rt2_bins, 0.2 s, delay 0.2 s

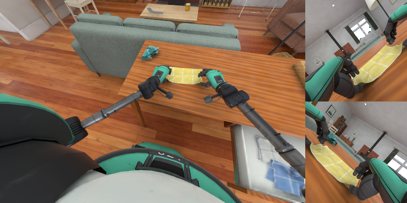R 575 -136 812, 52 27 -81, 72 38 58, 27, tips 15 26 124, 21 68 125, 4 67 125, -12 67 122, -28 68 109. L 551 59 815, 57 -16 -81, -78 19 -59, 27, tips 15 -26 124, 21 -68 125, 4 -68 125, -13 -67 122, -28 -68 109. Base. Head 15 54. Camera 123 19 1276, 46 15 -87, 26 -97 -3

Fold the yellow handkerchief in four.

0 124 128 132 128 129 128 184 128 128 128 128 128 128 128 128 128 128 128 128 128 128 128 124 128 132 129 129 128 184 128 128 128 128 128 128 128 128 128 128 128 128 128 128 128 128 128 128 128 128
